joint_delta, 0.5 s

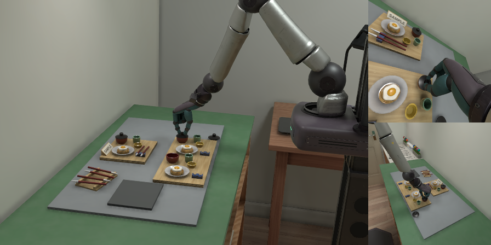R joints 2 46 -16 110 -30 -14 39, 556 -118 66, 0 0 -100, 96 -28 0, 4, tips 15 33 124, 16 58 126, 7 45 63, -10 43 56, -22 42 51. Torso joints 774. Base. Camera 211 1467 689, 20 -92 -34, -98 -22 3

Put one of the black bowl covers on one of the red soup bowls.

R500500500500500500500509t500494500i499508500m500498505r500497505l500499504
